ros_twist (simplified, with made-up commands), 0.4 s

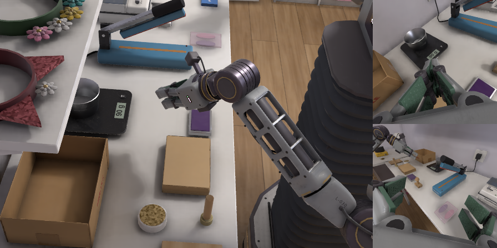R 412 -334 221, 60 70 -39, 65 -71 -28, 112. L 613 143 142, 64 -43 -64, -55 -84 1, 0. Camera 581 1062 963, -2 -71 -70, -100 -4 6

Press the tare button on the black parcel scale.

right_twist: {linear: {x: 0.000, y: -0.002, z: -0.001}, angular: {x: 0.00, y: 0.00, z: 0.00}}
right_gripper: {position: 0.112}
left_twist: {linear: {x: 0.071, y: -0.072, z: -0.050}, angular: {x: 0.10, y: 0.11, z: 0.25}}
left_gripper: {position: 0.000}
